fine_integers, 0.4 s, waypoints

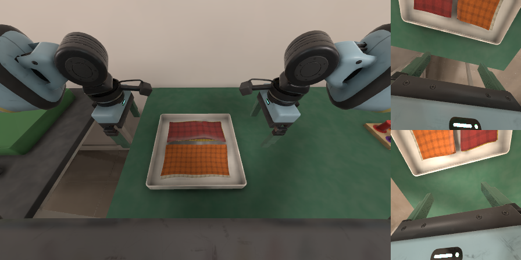R 453 -199 168, 6 1 -100, 100 1 6, 108. L 452 200 165, 5 0 -100, -100 0 -5, 108. Base. Head 0 52. Camera 197 0 481, 62 0 -79, 0 -100 0
45307,-19928,16783,21799,22127,702,10758,45203,20013,16542,-22004,21910,-489,10765,0,0,0,6,9059

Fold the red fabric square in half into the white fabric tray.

45171,-20906,17341,22076,22369,164,10758,44967,21090,17045,-22259,22155,-22,10765,2,2,1,11,9060
